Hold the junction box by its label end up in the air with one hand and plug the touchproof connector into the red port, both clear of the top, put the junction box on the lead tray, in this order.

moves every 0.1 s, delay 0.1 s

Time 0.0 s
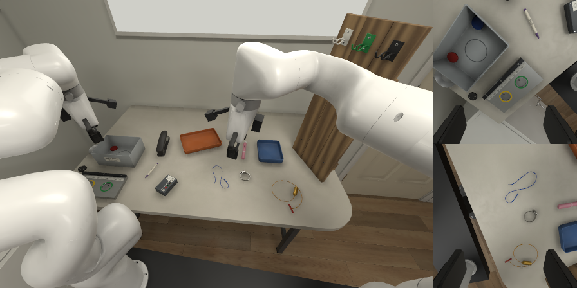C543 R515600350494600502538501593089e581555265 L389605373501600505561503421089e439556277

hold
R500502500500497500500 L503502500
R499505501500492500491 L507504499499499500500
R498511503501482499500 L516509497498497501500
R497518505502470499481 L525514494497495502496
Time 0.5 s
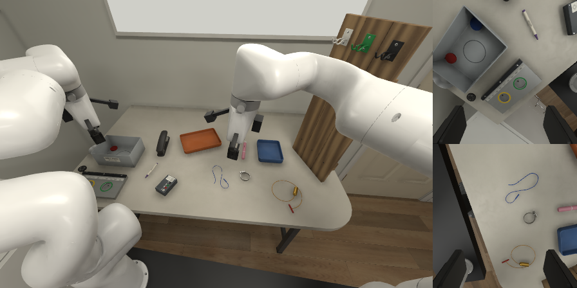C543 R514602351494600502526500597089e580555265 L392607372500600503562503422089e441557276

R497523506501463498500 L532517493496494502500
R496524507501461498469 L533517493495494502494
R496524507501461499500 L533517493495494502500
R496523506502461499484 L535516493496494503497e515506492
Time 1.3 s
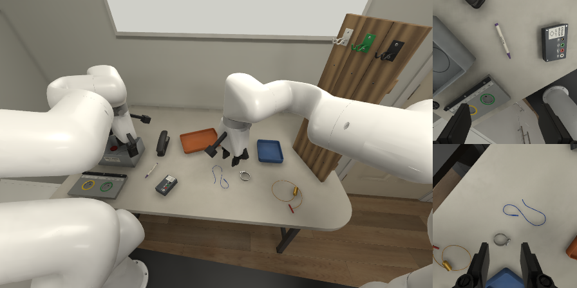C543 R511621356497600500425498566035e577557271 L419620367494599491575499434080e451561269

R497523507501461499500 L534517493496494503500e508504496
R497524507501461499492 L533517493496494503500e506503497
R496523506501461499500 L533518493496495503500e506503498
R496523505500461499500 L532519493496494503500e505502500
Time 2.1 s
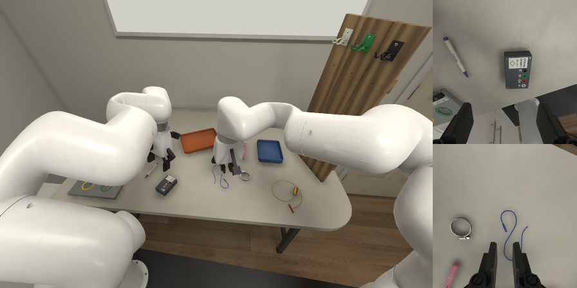C543 R509640361500600499407500463019e573559278 L445636361487597478585500447076e456563269

R500513501500478500500 L510517498498497501500
R499507500500487500500e503501505 L504512499
R500504500500494500500e505501505 L501506500500499500500
R500502500 L501503500
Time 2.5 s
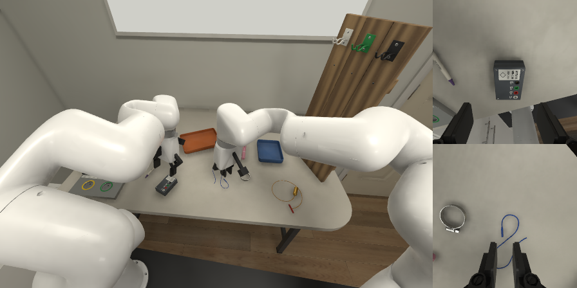C543 R509644361500600499417500444019e573559279 L447642361487596476587500450076e456562271

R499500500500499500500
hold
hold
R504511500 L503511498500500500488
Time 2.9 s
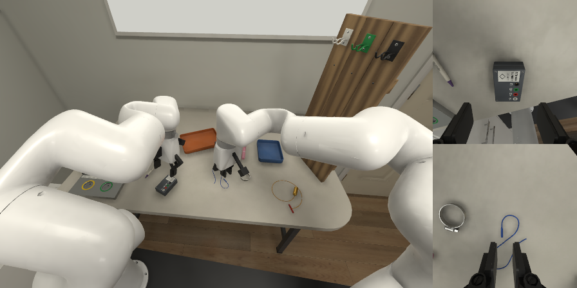C543 R508644361501600499418500443019e574560280 L448642361487596476587500450076e456562271

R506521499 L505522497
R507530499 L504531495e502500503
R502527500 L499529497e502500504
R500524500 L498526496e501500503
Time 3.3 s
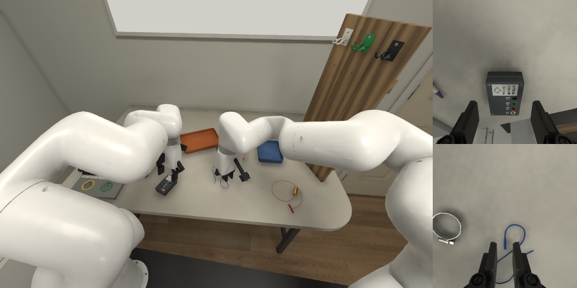C543 R510654361501600499418500443019e573560282 L449652360486596476587500450064e456562272

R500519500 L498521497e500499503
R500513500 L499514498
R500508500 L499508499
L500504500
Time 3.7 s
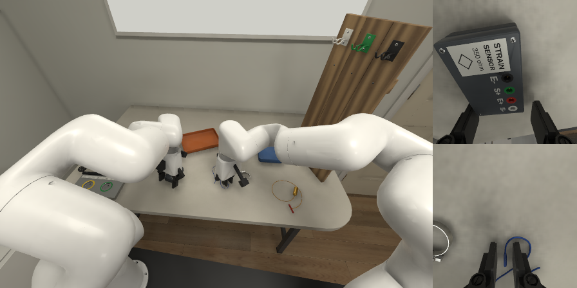C543 R510660361501600499418500443019e573561284 L448659359487596476587500450064e455562273

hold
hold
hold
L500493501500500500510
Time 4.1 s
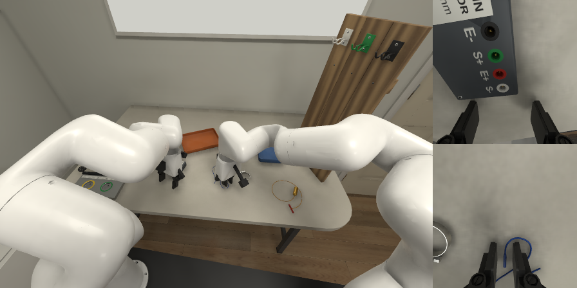C543 R510660361500600499418500443019e573561284 L448659359487596476587500450064e455562273

L500486504500499500500
L502479514500497500500
L504478524500495500500e493495521
R500501500 L509484533500495500500e487493533
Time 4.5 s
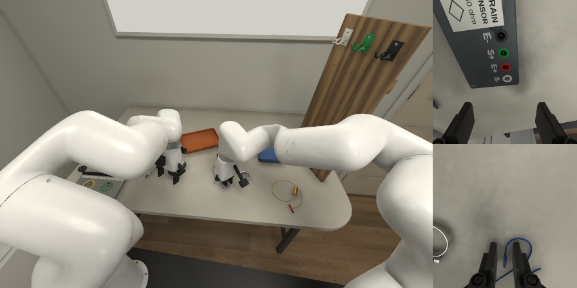C543 R510660361500600499418500443019e573561284 L449652364488596476589500454074e454561277

L512495534499495501500e485494539
L513505534500495500500e492499539
L512512531501495500495e509507532
L509518522501497500500
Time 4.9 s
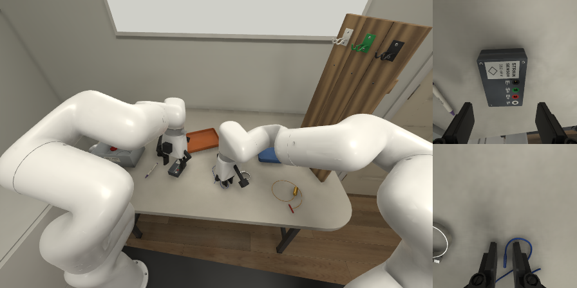C543 R510660361500600499418500443019e573561284 L454652377489596475592500460072e452561292

L506520514500497500494
L502515507
L501511503
hold
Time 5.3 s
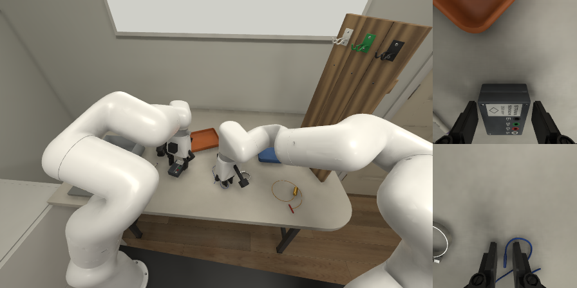C543 R510660361500600499418500443019e573561284 L455658381489596474593500462066e457564296

hold
hold
R500502499 L500501501
R500502499500500500490 L501501502500499500460
R500502499500500500490 L501500501500499500460
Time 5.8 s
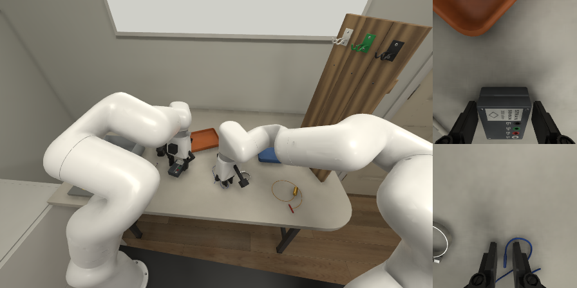C543 R510660361500600499418500443019e573561283 L455659381489596474593500463065e458565297

R500502499500500500484 L500499500500500500460
L500500500500500499460
L500500500500500500490
L500500500500500500490
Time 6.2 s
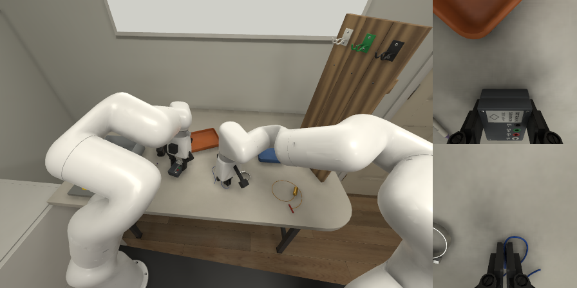C543 R510660361500600500418500443003e573561283 L455659382490596474593500463049e458565297

L500500500500500500490
R500496500 L500498500
R499489500 L500496500
R494476503500504502500 L500492501502497499500
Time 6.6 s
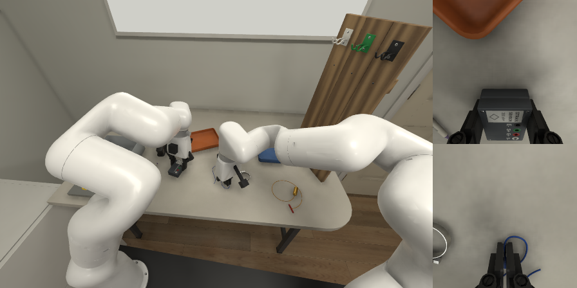C543 R511660360501600499418500443003e573561283 L455659381490596474593500463049e457564296

R488466506501508505500 L500489501504492497500
R482464508501517510500 L500487501507483493500
R478466509500524514500 L501487501508476490500
R474469511498530518500 L500486501509470487500
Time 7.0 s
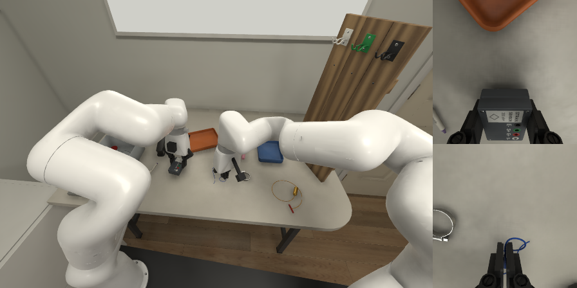C543 R505646363491600501410492458003e574559280 L456654382500598480598496479049e450560291

R472471513497533521500 L501487501508467485500e492494475
R470472513494535523500 L501488502506464482500e506500475
R469474514491536525500 L501487503504463479500e512504477
R468477514488536526500 L497486504502462477500e509503482
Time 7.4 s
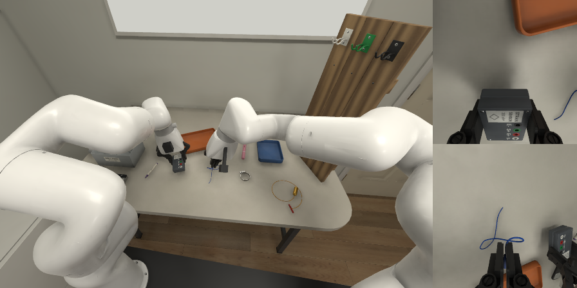C543 R493635368464593505407464504003e575559279 L456649383527596497593474525049e450559281

R466479514486535527500 L498486504500463475500e506503485
R465481515483533527500 L497487505497466474500e501501491
R465483516481530527500 L495488506495468473500e497499495
R464484517480527526500 L493488507494471473500e493497499
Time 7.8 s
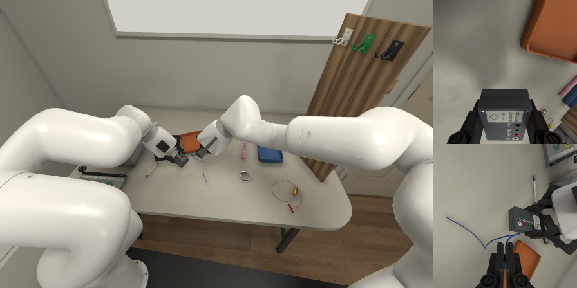C543 R479626373437577511439442554003e574560281 L455644384555582517556449565049e451560277

R462487515480524524500 L493489506493475474500e491497502
R461491516480520522500 L493489506493480476500e490496504
R462495514483515520500 L493489506494484480500
R468501513489510513500e491515524 L494491505496491488500
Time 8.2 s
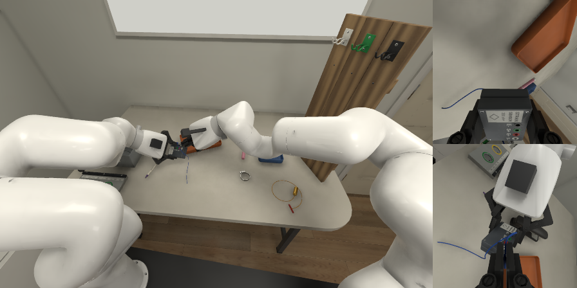C543 R464620380419557514479449583003e570564290 L452639387572562532511444582049e448559278

R475505509495505506500 L496493502
R483504507 L498494501
R490505503 L498496501
R496503502
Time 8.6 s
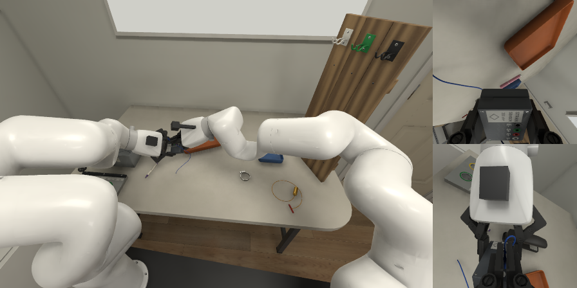C543 R455622383415551516488454588003e567569295 L451636388574557535503445584049e447558278

R499502501
hold
hold
hold
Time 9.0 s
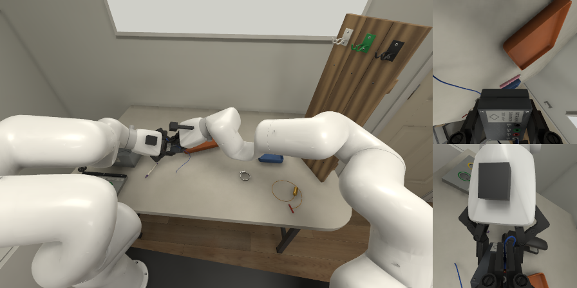C543 R454623384415551516488453588003e567569296 L451636388574557535503445584049e447558278

hold
R501501501
R502502502
R503503503
R502503502
R501502501
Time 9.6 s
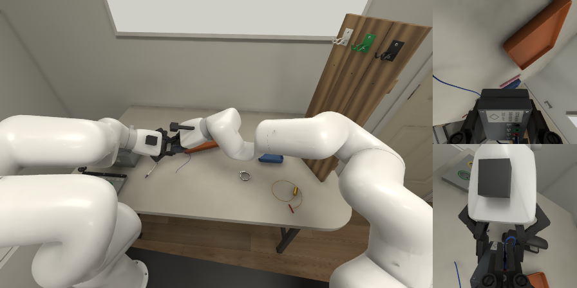C543 R455623384416551516488453588003e567569296 L451636388574557534503445584049e447558278

R501502501 L500499500
R503503502
R503503503
hold
